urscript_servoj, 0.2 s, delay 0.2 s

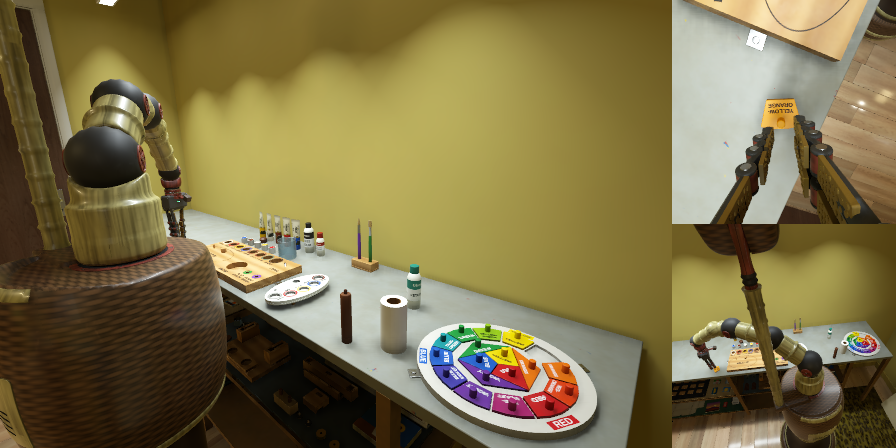R joints -54 56 20 47 0 56 -49, 496 656 70, -1 -1 -100, -97 -24 1, 24. Torso joints 340. Base. Camera -225 -706 446, 79 57 -25, 58 -81 -3
servoj([-0.9490, 0.9796, 0.3560, 0.8234, 0.0034, 0.9693, -0.8617])
rq_move(208)
set_torso([0.340])
set_base([0.000, 0.000, 0.0000])

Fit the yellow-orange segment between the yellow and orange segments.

servoj([-0.9431, 1.0337, 0.3561, 0.7928, -0.0007, 0.9410, -0.8649])
